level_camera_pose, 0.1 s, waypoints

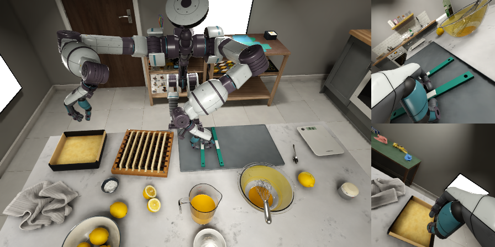R -476 654 718, 0 100 -1, -100 0 1, 15, tips 22 40 153, 30 75 154, 6 76 155. L 96 910 743, 2 100 0, -100 2 -5, 13, tips 24 -35 133, 26 -82 135, 8 -55 93. Base. Camera 913, 0 70 72, 100 0 0
R381664429500600499400500501015t500500500i500500500m500500500 L524728436502600500400502495013t500500500i500500500m500500500 B500500500

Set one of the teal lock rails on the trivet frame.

R381664430499600499400499501015m500499500 L524728436502600501400502494005t500495500i501509500
